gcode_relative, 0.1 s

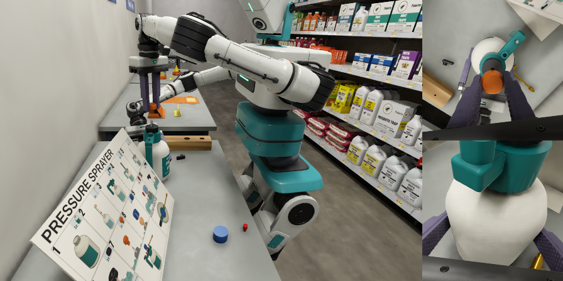R 459 -55 61, -33 75 -57, 92 40 0, 123. L 457 -51 287, 0 0 -100, 69 72 0, 34. Base. Camera 399 787 536, -17 -90 -41, -98 16 6

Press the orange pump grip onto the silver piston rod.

T1 G91 G1 X0.0 Y0.0 Z0.0 A0.0 B0.0 C0.0 S118.2
T2 G91 G1 X0.8 Y-0.8 Z-8.8 A0.0 B0.0 C0.0 S24.1
